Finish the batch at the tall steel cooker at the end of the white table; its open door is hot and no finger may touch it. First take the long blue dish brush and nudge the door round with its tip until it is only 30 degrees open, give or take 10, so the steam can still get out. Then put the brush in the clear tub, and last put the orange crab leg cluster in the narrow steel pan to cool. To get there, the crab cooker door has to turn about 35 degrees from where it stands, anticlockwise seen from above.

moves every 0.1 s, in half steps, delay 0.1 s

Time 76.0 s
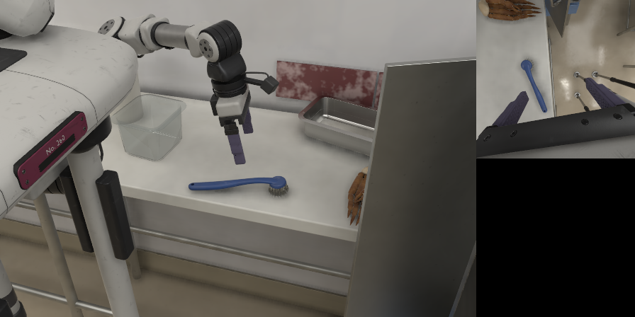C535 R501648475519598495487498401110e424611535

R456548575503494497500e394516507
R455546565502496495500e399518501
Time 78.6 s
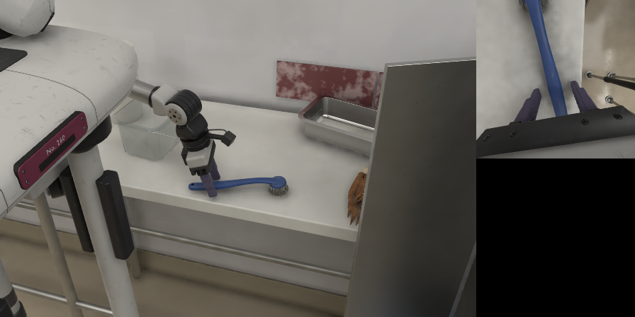C535 R484692496526597498493500400058e388629535

R500500500
hold
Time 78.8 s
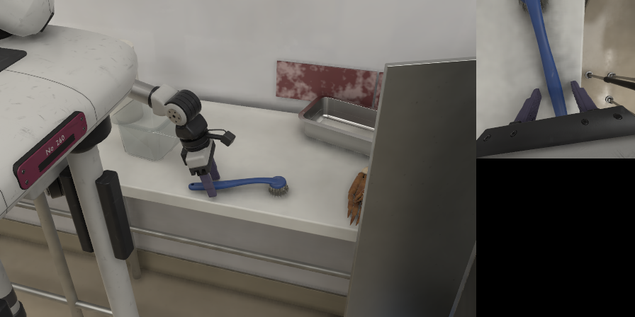C535 R484692496526597498493500400058e388629535

R500504500
R500506500500500500460
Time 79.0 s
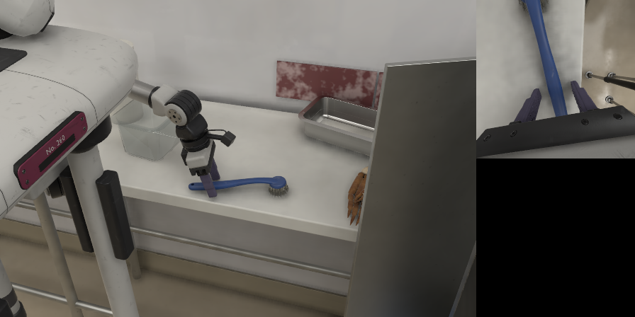C535 R484692496526597498493500400058e388629535

R500504500500500500460
R500502500500500500460
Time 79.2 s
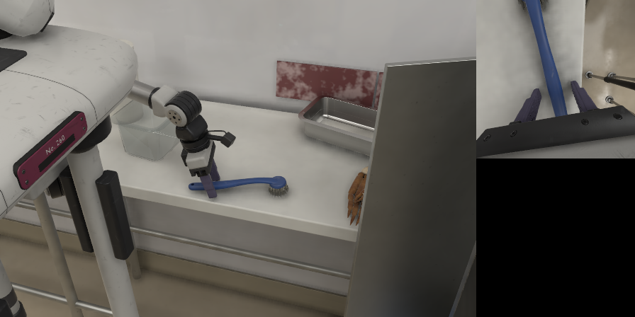C535 R484693496526597498493500400055e388629535

R500500500500500500460
R500500500500500500460
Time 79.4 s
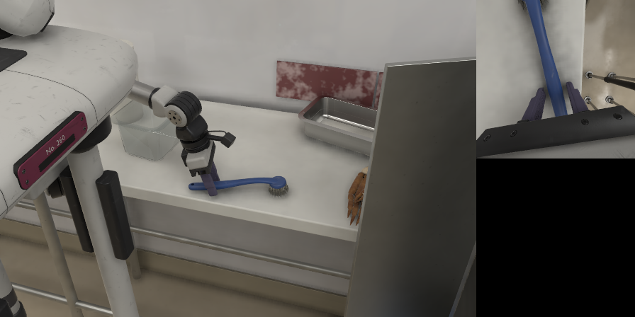C535 R484693496526597498493500400026e388629535

hold
hold
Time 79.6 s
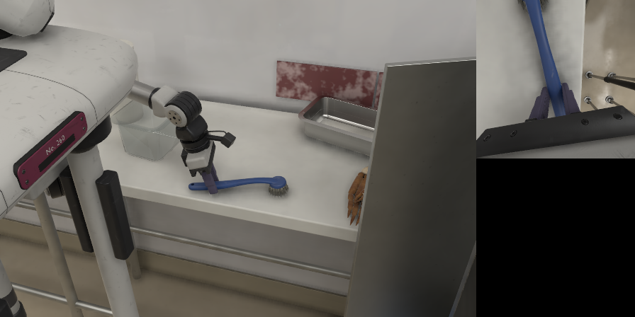C535 R484693496526597498493500400024e388629535

hold
R508462499501502496500
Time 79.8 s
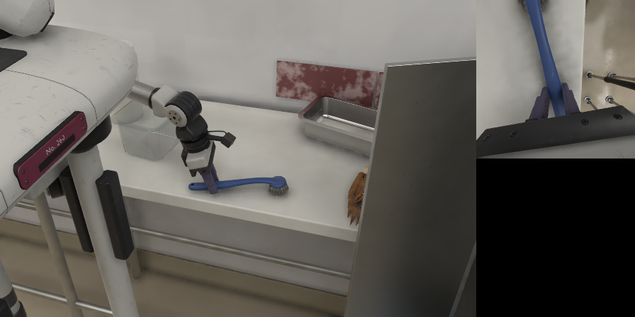C535 R484693496526597498493500400024e388629535

R520430497499504492500
R549430494498510482500
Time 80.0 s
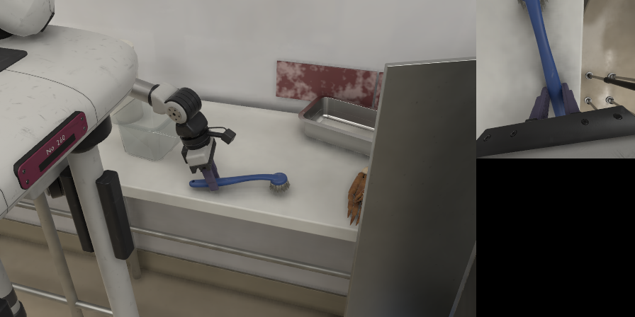C535 R486686496529596498491501400024e387626535

R576454488496514472500
R597474485495520468500
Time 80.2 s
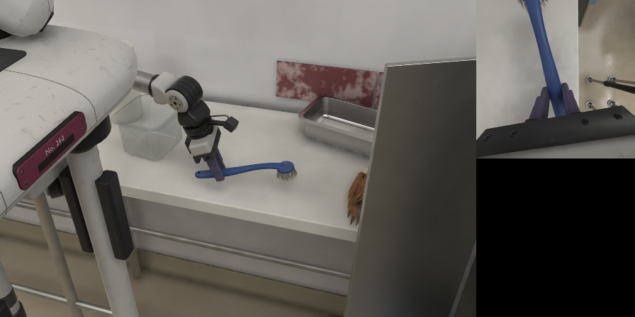C535 R493681495537593495487500401024e390628536

R602480482496526470500
R607476478496530476500e571544522
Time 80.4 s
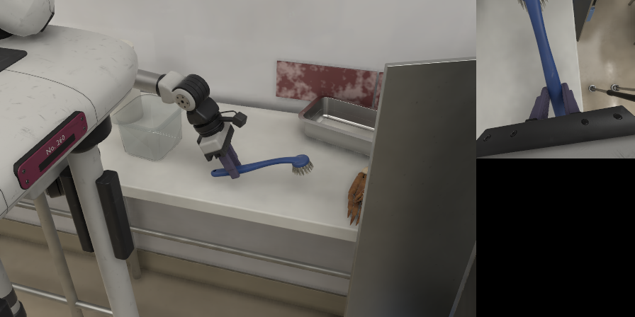C535 R501679494544589491480500402024e393630537

R607470473495534480500e588532516
R608466471495538487500e598520513
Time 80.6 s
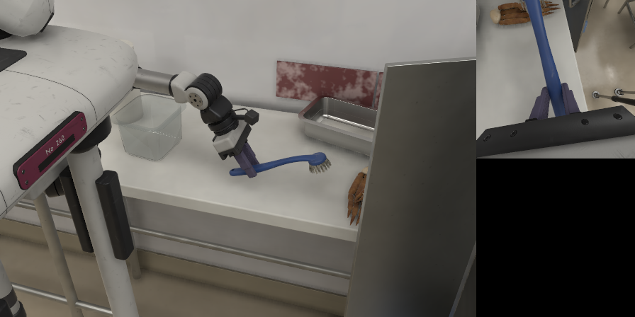C535 R515676491550585483466501406024e405635540

R605462472497540491500e606510505
R602460471496540495500e612506499
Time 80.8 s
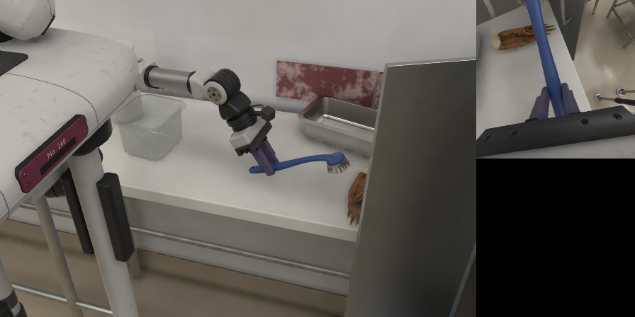C535 R523673488550583476456501410024e411636540

R596460471497538497500e611504491
R584466475497534499500
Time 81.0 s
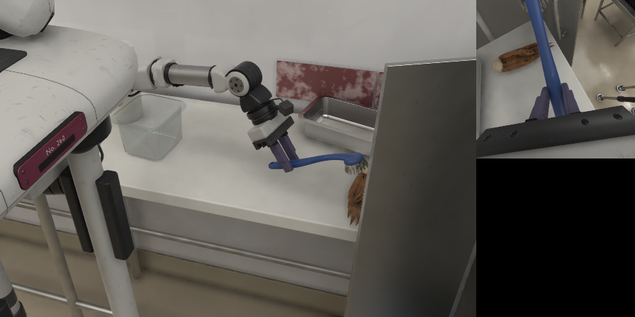C535 R534669485547582468443500418024e422637540

R569470480499528498500
R540480486499516498500
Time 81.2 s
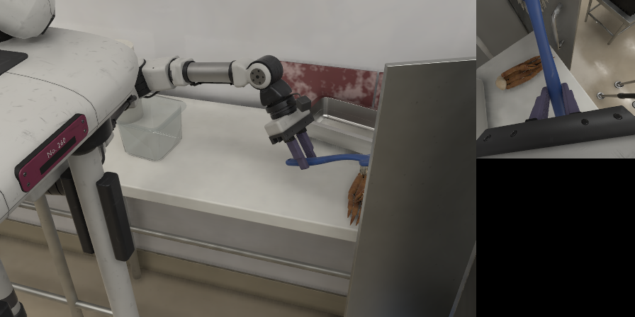C535 R542665483543582462434500425024e434637539

hold
hold
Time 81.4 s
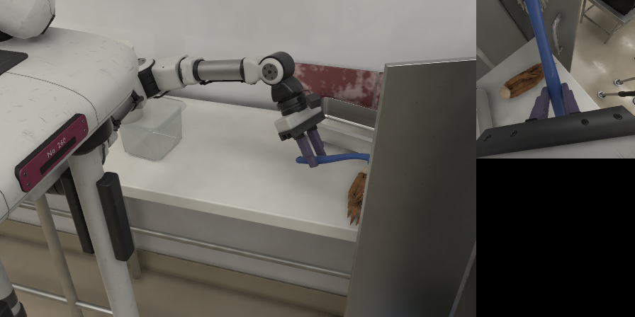C535 R545663482541582460430500428024e440637537

hold
hold
